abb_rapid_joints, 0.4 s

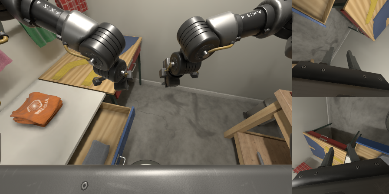R joints 110 18 -106 124 -71 -22 97, 515 -87 1155, 51 16 -84, -84 -9 -53, 42. L joints 117 10 -114 128 -70 -21 120, 497 95 1155, 54 -6 -84, 84 10 53, 41. Torso joints 868. Base. Head 0 54. Camera 113 1 1554, 59 0 -81, 0 -100 0
T_ROB_R: MoveAbsJ [109.7,18.3,-105.6,124.5,-70.6,-22.0,97.2], vmax, fine, tool0;
T_ROB_R: g_MoveTo 41.7;
T_ROB_L: MoveAbsJ [117.1,10.5,-114.1,128.1,-69.8,-20.6,120.2], vmax, fine, tool0;
T_ROB_L: g_MoveTo 41.4;
Set_torso [867.6];
Set_base [0.0,0.0,0.0];
Set_head [0.0,54.4];

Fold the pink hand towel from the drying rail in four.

T_ROB_R: MoveAbsJ [110.2,18.0,-105.5,125.5,-71.1,-21.9,98.6], vmax, fine, tool0;
T_ROB_L: MoveAbsJ [117.6,10.2,-114.0,129.1,-70.2,-20.6,121.5], vmax, fine, tool0;
Set_base [95.1,0.0,0.0];
